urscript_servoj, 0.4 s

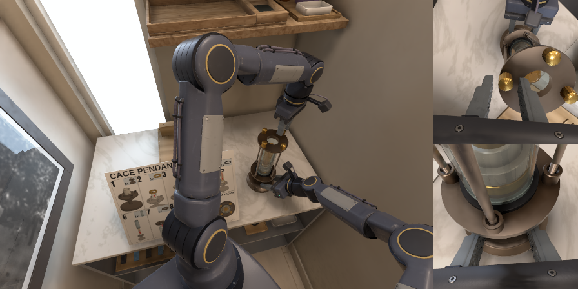R joints -18 91 24 64 4 22 -82, 454 288 767, -8 71 -70, 99 11 0, 50. L joints 16 25 13 84 -27 72 103, 493 325 1038, -1 0 -100, -99 -16 1, 30. Torso joints 532. Base. Head 54 50. Camera 18 63 1541, 38 52 -77, 81 -59 0
servoj([-0.3161, 1.5813, 0.4231, 1.1249, 0.0612, 0.3800, -1.4267]) # right
rq_move(139) # right
servoj([0.2826, 0.4333, 0.2245, 1.4624, -0.4654, 1.2643, 1.8019]) # left
rq_move(185) # left
set_torso([0.532])
set_base([0.000, 0.000, 0.0000])
set_head([0.9401, 0.8721])

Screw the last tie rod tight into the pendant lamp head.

servoj([-0.3223, 1.5917, 0.4124, 1.1174, 0.0583, 0.3803, -1.4235]) # right
servoj([0.2500, 0.4356, 0.1741, 1.4760, -0.4520, 1.2357, 2.0202]) # left
set_base([0.000, 0.000, -0.0003])
set_head([0.9373, 0.8719])
